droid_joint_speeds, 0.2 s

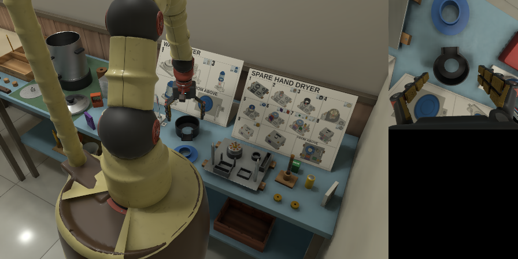R joints -32 34 41 81 0 24 -8, 513 302 73, 0 0 -100, -64 77 0, 127. Torso joints 426. Base. Camera -252 -451 969, 55 50 -67, 66 -75 -2

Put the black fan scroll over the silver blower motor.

[0.00, 0.02, 0.00, -0.02, 0.00, -0.01, 0.00, 0.04, 0.000, 0.000, 0.000, 0.00]
